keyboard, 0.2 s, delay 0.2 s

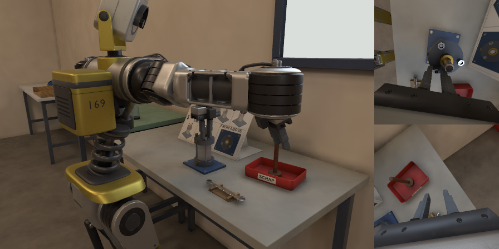R 277 274 774, 39 91 11, 27 0 -96, 32. L 68 329 1032, 0 100 0, 84 0 55, 21. Base. Camera 473, 0 26 96, 100 2 0

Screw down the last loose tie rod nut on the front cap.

L> x21
